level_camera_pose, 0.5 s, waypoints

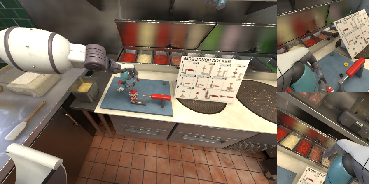R 272 40 474, 0 100 0, 25 0 97, 119, tips 21 -14 152, 30 130 154, 6 130 155. L -31 402 428, 30 95 -13, -48 4 -87, 7, tips 25 -37 134, 27 -73 136, 9 -56 81. Base. Head 14 48. Camera 1501, 0 74 67, 100 0 0
R568510368500600500525500597119t500500500i500500500m500500500 L492601357530595487452504413007t500500500i500500500m500500500 B500500500 E500500

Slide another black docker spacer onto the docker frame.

L492614357530595488451504413000t501495498i501505498m500501499 E500499
